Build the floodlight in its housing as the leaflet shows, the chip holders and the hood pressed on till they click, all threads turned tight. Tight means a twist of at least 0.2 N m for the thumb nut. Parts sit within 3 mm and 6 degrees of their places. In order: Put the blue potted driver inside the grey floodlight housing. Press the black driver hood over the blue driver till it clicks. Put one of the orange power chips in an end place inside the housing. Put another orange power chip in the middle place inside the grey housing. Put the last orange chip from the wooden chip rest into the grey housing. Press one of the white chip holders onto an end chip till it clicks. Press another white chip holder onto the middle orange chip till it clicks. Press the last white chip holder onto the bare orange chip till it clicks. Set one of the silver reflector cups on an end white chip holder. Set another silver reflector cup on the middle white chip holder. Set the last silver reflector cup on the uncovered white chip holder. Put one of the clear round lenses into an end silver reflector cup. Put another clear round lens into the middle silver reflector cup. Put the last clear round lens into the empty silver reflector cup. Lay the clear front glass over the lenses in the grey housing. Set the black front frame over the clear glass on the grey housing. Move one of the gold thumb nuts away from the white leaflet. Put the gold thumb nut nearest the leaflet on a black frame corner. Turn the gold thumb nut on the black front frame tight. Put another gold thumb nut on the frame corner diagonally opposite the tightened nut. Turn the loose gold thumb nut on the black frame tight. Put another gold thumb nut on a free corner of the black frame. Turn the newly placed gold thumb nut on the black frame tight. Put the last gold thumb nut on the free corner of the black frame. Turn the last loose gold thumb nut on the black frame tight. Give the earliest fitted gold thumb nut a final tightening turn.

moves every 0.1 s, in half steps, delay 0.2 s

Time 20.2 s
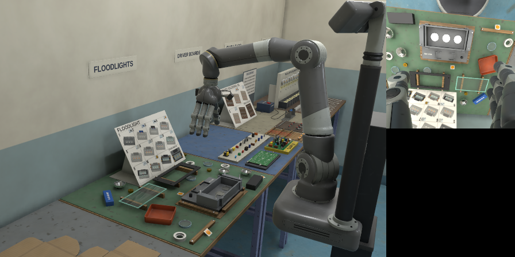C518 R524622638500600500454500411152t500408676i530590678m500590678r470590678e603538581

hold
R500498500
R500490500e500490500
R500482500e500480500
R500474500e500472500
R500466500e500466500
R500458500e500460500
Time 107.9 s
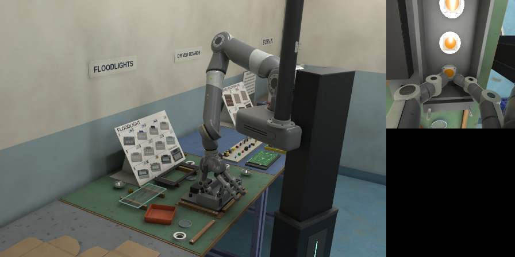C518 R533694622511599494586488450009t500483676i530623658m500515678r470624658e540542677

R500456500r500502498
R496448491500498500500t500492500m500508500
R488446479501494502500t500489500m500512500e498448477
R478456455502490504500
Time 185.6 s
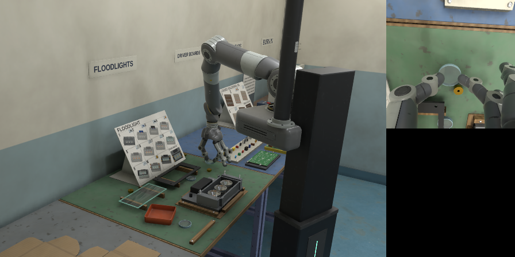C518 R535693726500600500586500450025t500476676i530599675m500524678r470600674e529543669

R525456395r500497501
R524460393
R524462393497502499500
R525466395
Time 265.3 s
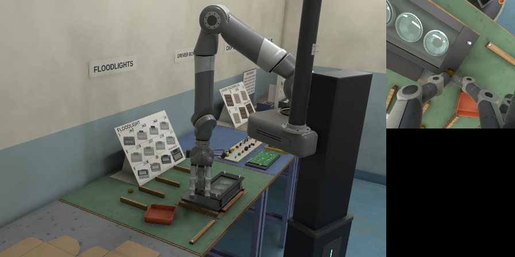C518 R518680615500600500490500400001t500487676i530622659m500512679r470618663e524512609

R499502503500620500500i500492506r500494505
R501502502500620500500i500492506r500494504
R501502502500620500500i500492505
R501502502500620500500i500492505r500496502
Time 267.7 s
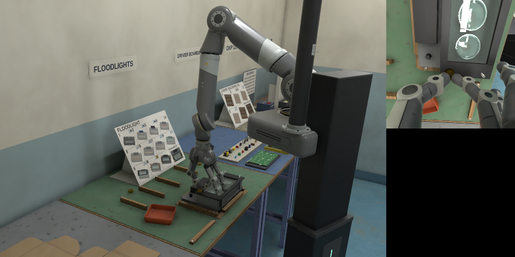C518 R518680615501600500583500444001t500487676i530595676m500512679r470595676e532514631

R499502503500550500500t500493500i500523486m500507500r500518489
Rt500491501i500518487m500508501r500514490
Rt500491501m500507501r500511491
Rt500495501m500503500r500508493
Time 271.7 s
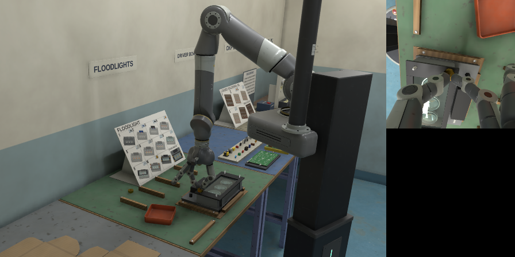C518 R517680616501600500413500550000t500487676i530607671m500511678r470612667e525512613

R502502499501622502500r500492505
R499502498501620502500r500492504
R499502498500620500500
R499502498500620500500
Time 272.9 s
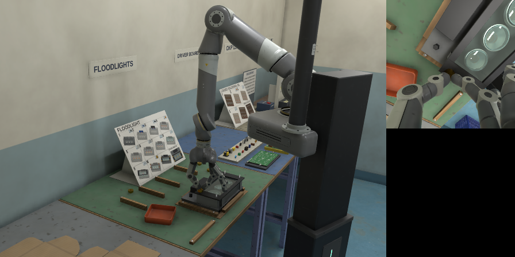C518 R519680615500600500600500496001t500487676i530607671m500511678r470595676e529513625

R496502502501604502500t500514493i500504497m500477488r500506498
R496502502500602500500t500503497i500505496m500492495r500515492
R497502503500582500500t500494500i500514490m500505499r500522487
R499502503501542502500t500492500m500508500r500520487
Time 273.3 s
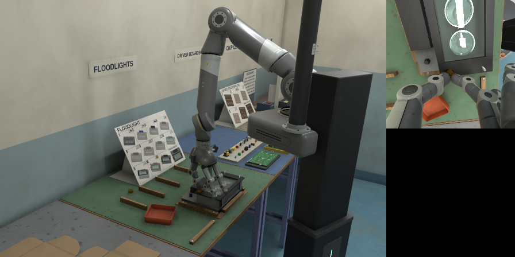C518 R518680615501600501568500427001t500487676i530608671m500511678r470598675e533515634

R499502503501514502500t500491501m500509500r500515490
Rt500492501i500506495m500506501r500510492
R500500500t500497500i500505496m500502500r500506495
R502498499500482500500i500505496e503500501
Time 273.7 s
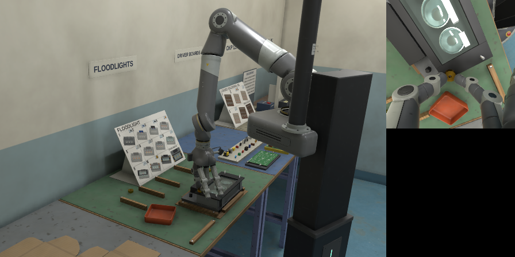C518 R518681615500600501545500411015t500480676i530619662m500518678r470621661e534516636

R503498501500442500500t500501500m500499500r500505496
R501500502499412498500i500503497
R500500500499402498500i500503497r500503497
R498500501500400500500
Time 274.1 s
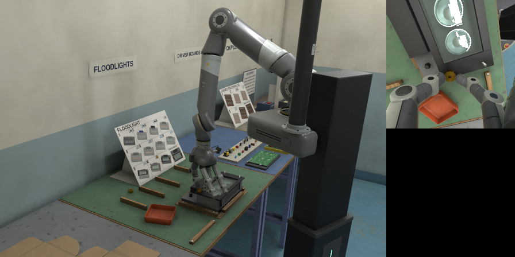C518 R518681615500600501569500427017t500478676i530622659m500519678r470624658e534516636

R502500504498398501500i500504496r500499500e489494476
R502500504498394501500
R501500502500392500500
R500500500502388499500i500504496r500501500
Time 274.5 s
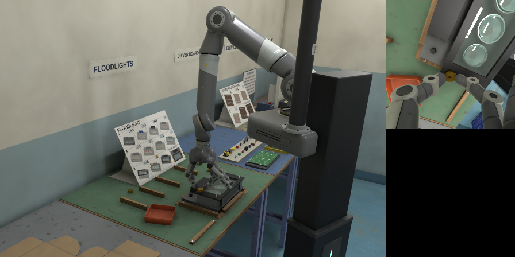C518 R518681616500600500600500496016t500479676i530622660m500519678r470624657e531514629

R498500501500384500500r500500501
R499500503500384500500r500500501
R499498503500384500500r500499501
R498498501500384500500
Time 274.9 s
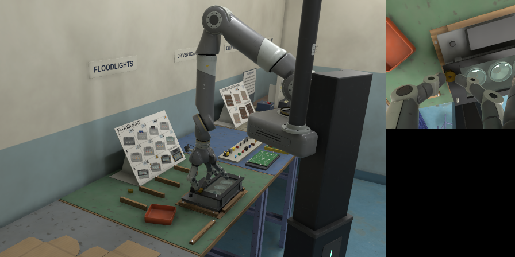C518 R518681616500600500567500574016t500479676i530622660m500519678r470625656e527513620

R497500499500384500500
R497502499499384498500
R500500500499384498500
R500500500500386500500
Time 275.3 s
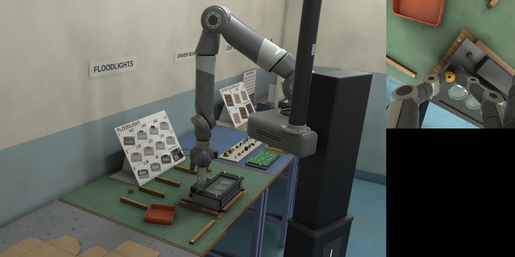C518 R517681616500600500483500599016t500479676i530622660m500519678r470624658e525513616

R499500498500386500500
R499500498500384500500
R497500499500384500500t500505500i500503497m500495500
R499500498500384500500
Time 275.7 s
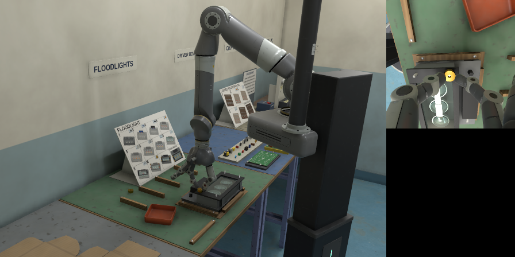C518 R517681616501600500413500548016t500479676i530622660m500519678r470624658e525513614

R501500497500384500500t500505500
R499500498500386500500t500505500m500495500
R500500500500412500500t500505500m500501500
R500500500500458500500t500505500
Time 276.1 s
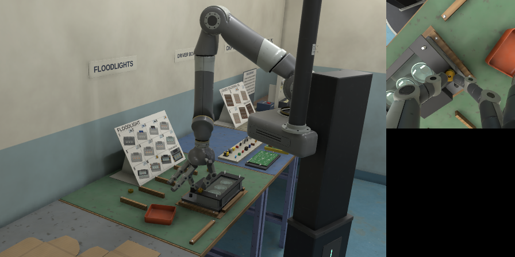C518 R517681615500600500408500461008t500483676i530621660m500514678r470624658e524513612

R500502500t500505500m500502500
Rt500505500
R497502499500530500500t500506497i500502498m500489496r500499500
R497504499500578500500t500512494i500499501m500479491r500496503
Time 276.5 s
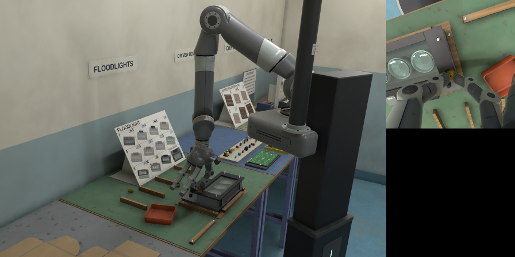C518 R518680616500600500424501436004t500487676i530621660m500515678r470624658e524513612

R498504501500610500500t500518491i500495504m500471486r500493506
R500502500501620502500t500518491i500493506r500493506
R500502500501620502500i500492506r500494504
R500502500500620500500i500493505r500494504
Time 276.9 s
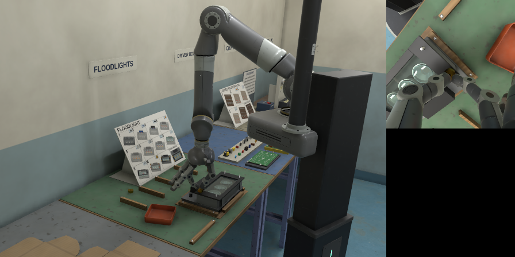C518 R517680616501600500401501490001t500488676i530618663m500512677r470616665e524513612

R500502500498622501500i500495504r500495503
R500502500501622502500i500498501r500493504
R499502498501620502500r500493504
R497504499500620500500r500493504
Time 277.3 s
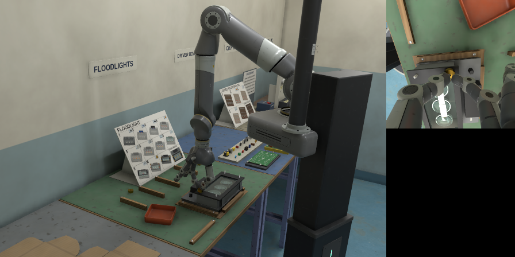C518 R518680616501600500430501571001t500487676i530608670m500512677r470609669e525513614

R497504499500620500500i500497502r500493503
R497504499501620502500i500495503r500494503
R497504499501620502500
R496504502500622500500i500498501r500495502
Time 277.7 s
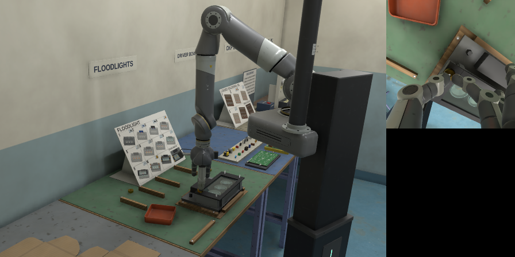C518 R518680616501600500511500599001t500488676i530607671m500512678r470600674e525513615

R496504502500622500500i500498501
R496504502500622500500e517506547
R496504502500618500500
R496504502500614500500i500498501
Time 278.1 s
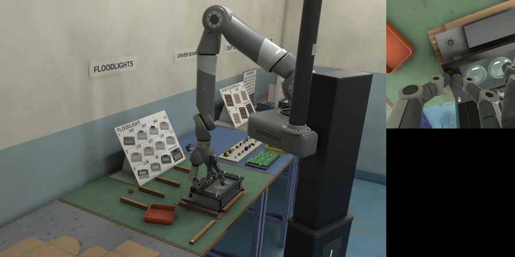C518 R519680615500600500585500553001t500488676i530603673m500512678r470595676e527513619

R497504503500610500500
R497504503500606500500
R499504503500602500500i500498501m500473486e519514542
R499504503500600500500t500513493i500504497m500479489r500507497
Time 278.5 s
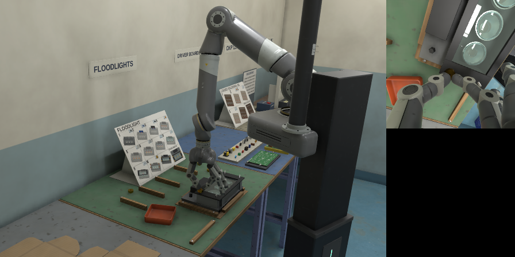C518 R518681615500600500596500473001t500488676i530601674m500512678r470594676e531514630

R499504503500602500500t500502497i500513491m500494496r500520489
R499504503502580499500t500493500i500516490m500505500
R502502504502540499500t500491501i500518487m500507501r500520487e505508515
Rt500490501i500514489m500508501r500515489
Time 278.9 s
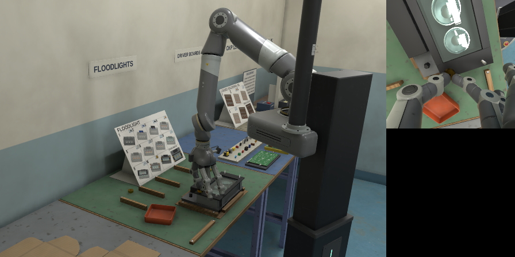C518 R518681615500600500554500416001t500487675i530607670m500512677r470605671e534516636

Rt500492501m500505501r500511491
R499500498t500497500m500501500
R499500498498478501500t500501500
R500500500498438501500t500501500r500504496
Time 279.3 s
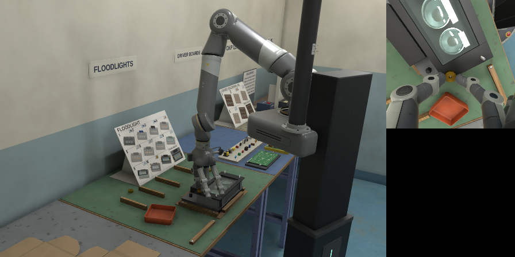C518 R518681615501600500545500411018t500478676i530624658m500519678r470623658e535517638

R503500501500412500500t500501500r500503497
R503500501500402500500
R501500502500398500500
R501500502500398500500r500503497
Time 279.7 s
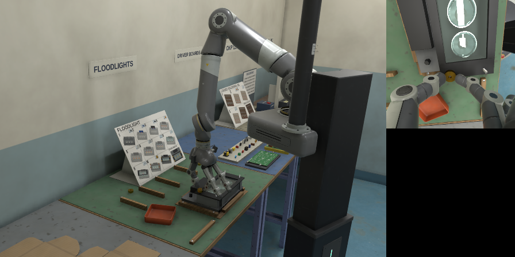C518 R518681615500600500582500443016t500479676i530624657m500519678r470621660e534516636

R501500502500400500500
R501500502500396500500r500503497
R499500503500388500500r500503497
R499500503500386500500r500503497
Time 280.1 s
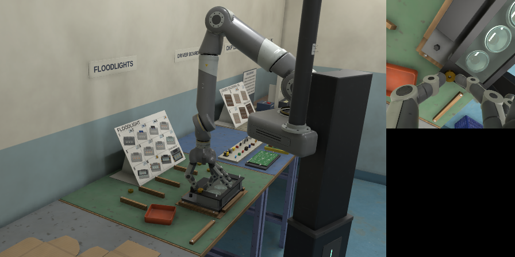C518 R518681616500600500598500518016t500479676i530624657m500519678r470619662e530514628

R498498501500384500500r500503497
R498498501500384500500r500503497
R498500501500384500500
R498500501500384500500r500505496
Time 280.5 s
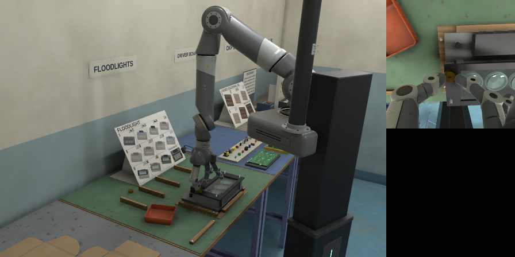C518 R518681616500600500548500588016t500479676i530625657m500519678r470617664e526513619

R498500501500384500500
R498500501500386500500
R499500498500386500500r500505496
R499500498500384500500r500504496
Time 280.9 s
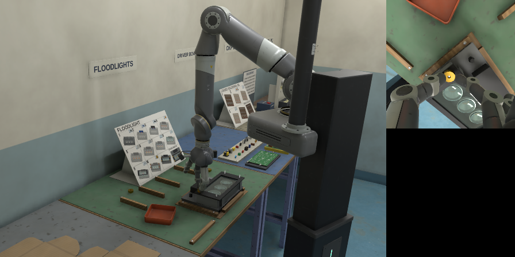C518 R517681616500600500461500592016t500479676i530625657m500519678r470620662e525513616

R499500498500384500500
R499500498500384500500t500505500m500496500r500503497
R499500498500386500500
R499500498500386500500t500505500m500496500
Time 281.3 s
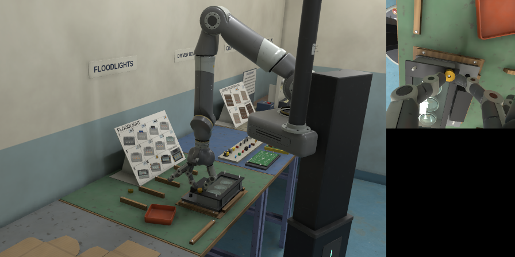C518 R517681616500600500404500527016t500479676i530625657m500519678r470621661e524513614

R499500498500384500500t500505500m500496500
R500502500500412500500t500505500m500496500
R500502500500458500500t500505500m500496500
R498502501t500505500m500495500
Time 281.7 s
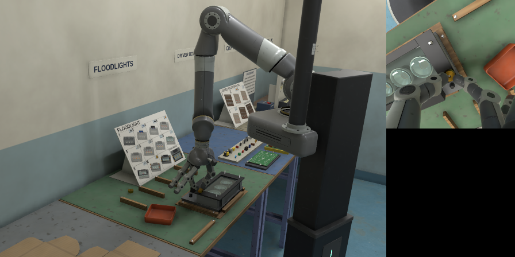C518 R517681615500600500417500444006t500484676i530625657m500514678r470621660e524513613

Rt500505500m500495500
R498504501500530500500t500503500m500499500
R499504503500578500500t500506497i500497503m500489495r500502498
R499504503501610502500t500513493i500493506m500479489r500499501
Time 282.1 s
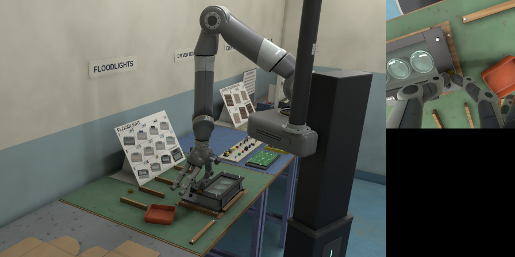C518 R517680615501600500422500437001t500487676i530625657m500512679r470621660e524513612

R499504503500620500500t500518490m500471484r500495504
R501504502500622500500i500492506r500493506
R501504502500622500500i500492506r500492506
R501504502500622500500i500492506m500472485r500493505
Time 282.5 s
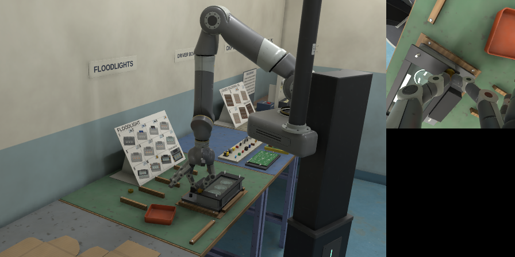C518 R517681616501600500401501511001t500487676i530619662m500511678r470618663e524513613

R501504502502622499500i500492505r500495504
R500504500502620499500i500492505
R500504500501620502500i500492505
R500504500501620502500i500492505
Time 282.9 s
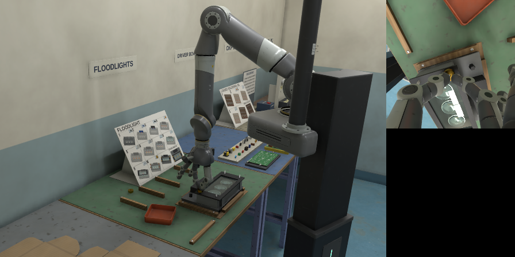C518 R518681616501600500447500585001t500487676i530609669m500511678r470608670e525513614

R500504500500622500500i500492505r500499500
R500504500500622500500
R497504499500620500500i500496502r500498501
R497504499500620500500r500495503e513506534
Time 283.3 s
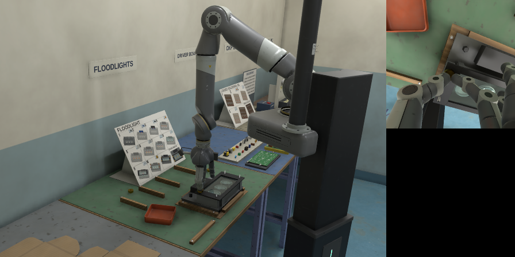C518 R518681616500600500534500594001t500487676i530600674m500511678r470607670e525513617

R497504499500622500500r500493504
R498504501500618500500
R498504501500612500500i500499500
R498504501500606500500
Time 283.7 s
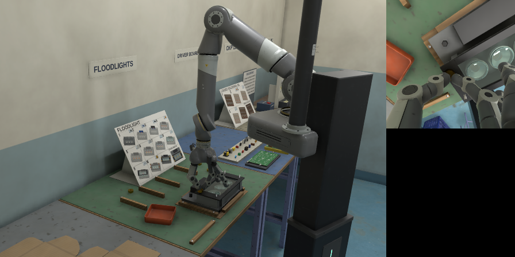C518 R519681616500600500594500533001t500487676i530597676m500511678r470602673e528514623

R498504501500604500500i500498500r500498501
R498504501500604500500i500498501e517514543
R496504502500602500500t500514493i500504498m500478488r500503498
R497504503501602502500t500503497i500518490m500492495r500514491
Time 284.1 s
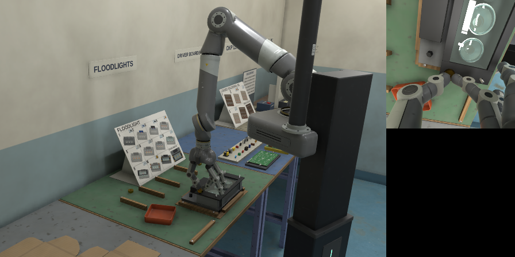C518 R518681615501600500590500457001t500487676i530595676m500511678r470600675e532515632

R499504503501582502500t500494500i500524485m500504499r500516490
R499504503500544500500t500491500i500521486m500507500r500521485
Rt500490501i500515489m500508501r500515488
Rt500490501i500509493m500508501
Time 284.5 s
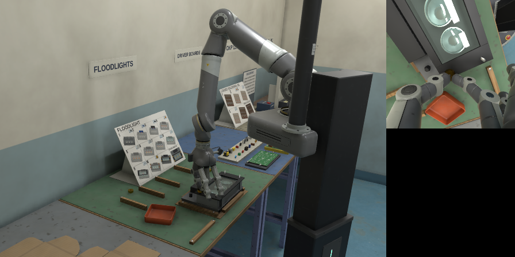C518 R518681615500600500548500412003t500487675i530613666m500513677r470612667e535517638

Rt500496501
Rt500500501m500501500
R502498499500496500500t500502500m500498500
R502498499500464500500e502498499
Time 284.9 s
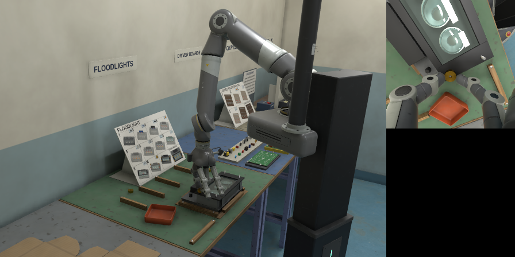C518 R518681615500600500545500411020t500477676i530625657m500521678r470624657e535518638

R502500499500424500500
R501500502500406500500
R501500502500404500500
R501500502500404500500
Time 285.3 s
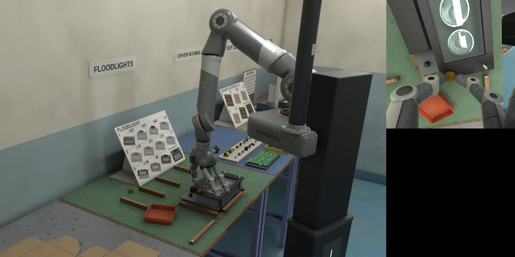C518 R518681615500600500575500434017t500479676i530625657m500519678r470624657e534517637

R501500502500400500500e484492470
R501500502499398498500
R499500503499394498500
R498500501500388500500
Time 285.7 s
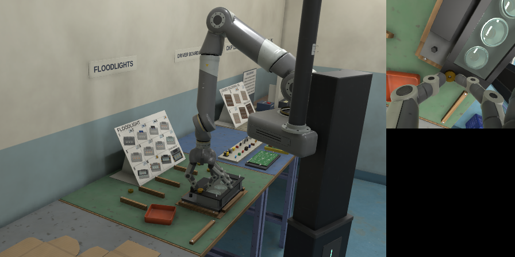C518 R518681616500600500600500504016t500479676i530625657m500519678r470624657e531515631

R499500503500384500500
R499500503500384500500
R498500501500384500500
R500500500500384500500
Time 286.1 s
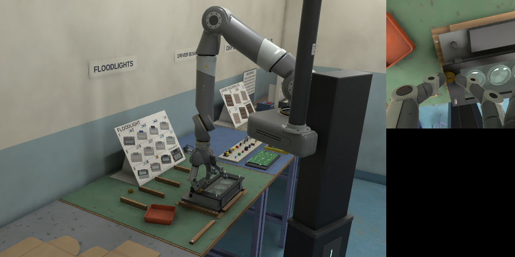C518 R518681616500600500562500579016t500479676i530625657m500519678r470624657e526514620

R498500501500384500500
R498500501500384500500
R497500499500386500500
R499500498500384500500
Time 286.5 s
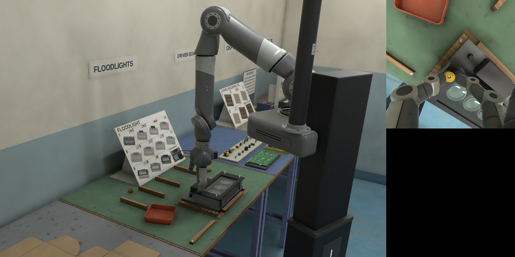C518 R518681616500600500476500597016t500479676i530625657m500519678r470624657e525513616

R500500500500384500500
R499500498500384500500t500503500m500498500
R499500498500386500500t500505500m500496500
R499500498502386499500m500495500
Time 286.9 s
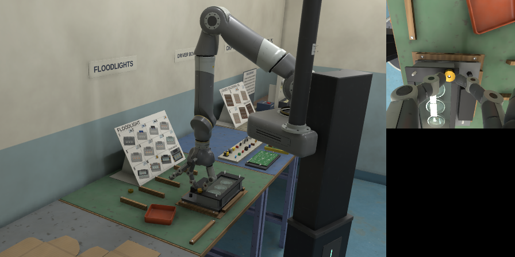C518 R517681616500600500409500542016t500479676i530625657m500519678r470624657e524513615

R499500498502384499500t500505500m500495500
R499500498500388500500t500505500m500495500
R500502500500424500500t500505500m500495500
R498502501500472500500t500505500m500495500
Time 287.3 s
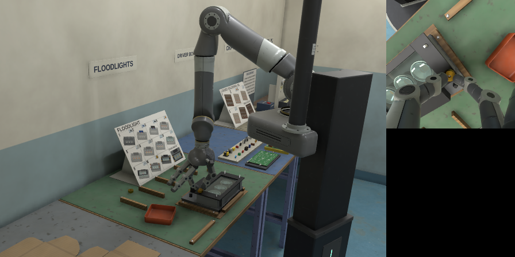C518 R517681615500600500410500456007t500483676i530625657m500514678r470624657e524513612

Rt500505500m500494500
R501504502500506500500t500502500m500497499
R501504502500542500500t500506497i500498501m500490495r500498502
R501506502500588500500t500513494i500495505m500479490r500496504
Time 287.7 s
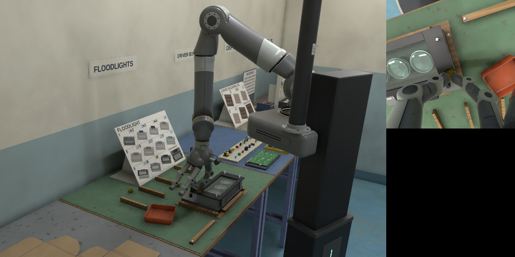C518 R517681615500600500423500436002t500487676i530625657m500512679r470624657e524513612

R499506503500610500500t500519490i500492507m500471484r500493506
R501504502500616500500i500492506r500492506
R501504502500616500500i500492506r500492506
R501504502500616500500i500492506r500492506
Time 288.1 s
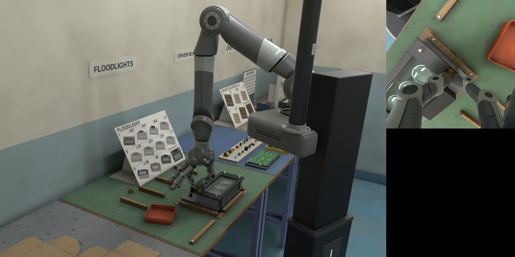C518 R517681616501600500400501493001t500487676i530620661m500511678r470620661e524513612

R501504502501616502500i500492505r500492505
R501504502501616502500i500492505r500492505
R500504500500616500500i500492505r500492505
R500504500500616500500i500492505r500492505
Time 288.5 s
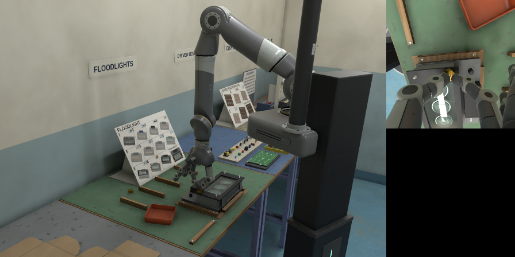C518 R518681616500600500429500571001t500487676i530610669m500511678r470610668e524513614

R500504500500616500500i500492505r500492504
R500504500500616500500i500494503r500491504
R500504500502616499500i500497501r500492504
R498504501502616499500
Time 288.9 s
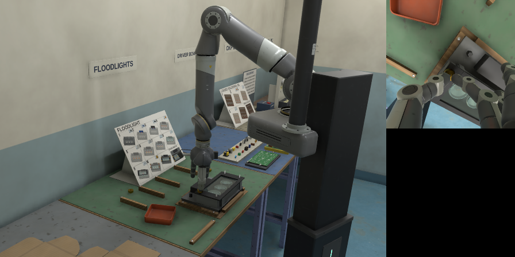C518 R518681616500600500508500600001t500487676i530600674m500511678r470601673e525513616

R498504501501616502500i500498501e516508545
R498504501501616502500i500496501e525510566
R498504501500614500500
R498504501500612500500
